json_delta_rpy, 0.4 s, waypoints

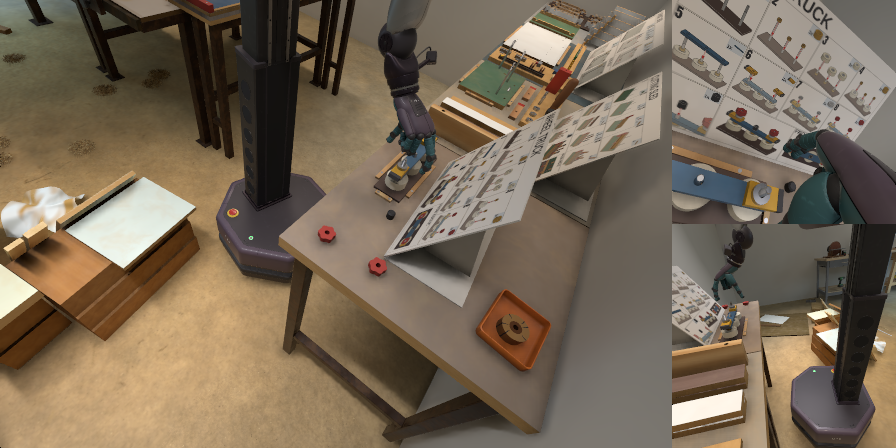R 477 28 942, 0 0 -100, 100 1 0, 96, tips 15 -11 123, 23 106 124, 7 106 126, -10 40 66, -21 39 60. Base. Camera 794 -542 1412, -40 48 -78, 61 77 17

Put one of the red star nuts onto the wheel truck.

{"arm": {"position": {"x": 38.4, "y": -47.6, "z": 26.5}, "rotation": {"roll": -0.3, "pitch": -0.2, "yaw": 5.8}, "grip": 0.66, "thumb": {"thumb_x": 0.2, "thumb_y": 21.4, "thumb_z": 1.5}, "index": {"index_x": -0.1, "index_y": -19.6, "index_z": 1.5}, "middle": {"middle_x": 0.0, "middle_y": -20.3, "middle_z": -0.4}, "little": {"little_x": 0.2, "little_y": 0.0, "little_z": 0.1}}}
